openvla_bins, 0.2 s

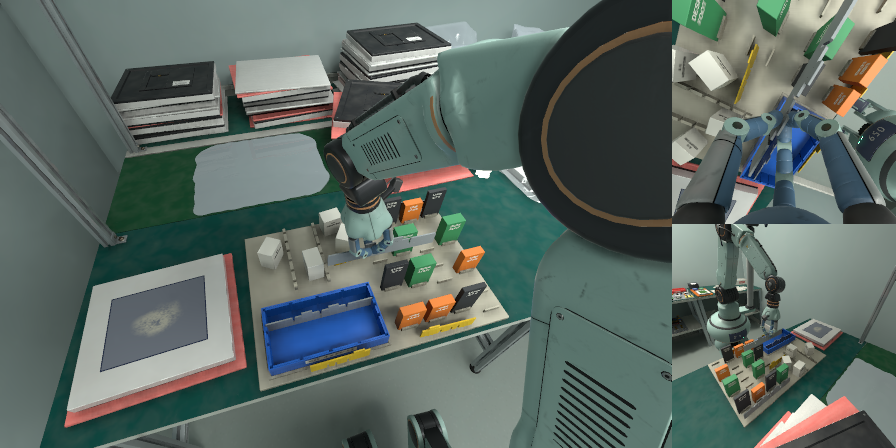R 73 50 640, 17 60 78, 27 74 -62, 0, tips 0 -10 147, 6 4 146, -6 4 146. Base. Camera 1437, 0 -66 -75

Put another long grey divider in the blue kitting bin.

102 149 109 130 129 127 0 128 128 128 128 128 128 127 127 128 128 128 128
